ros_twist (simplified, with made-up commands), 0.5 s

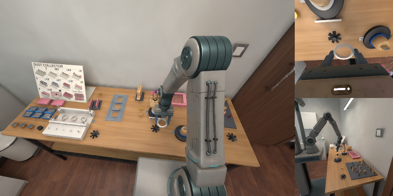R 402 104 107, -28 0 -96, 2 -100 0, 65. Base. Camera 1 158 784, 66 7 -75, 10 -99 0

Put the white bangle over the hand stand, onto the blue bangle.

twist: {linear: {x: -0.018, y: -0.221, z: 0.032}, angular: {x: 0.00, y: -0.01, z: -0.05}}
gripper: {position: 0.055}
cmd_vel: {linear: {x: 0.000, y: 0.000}, angular: {z: 0.000}}
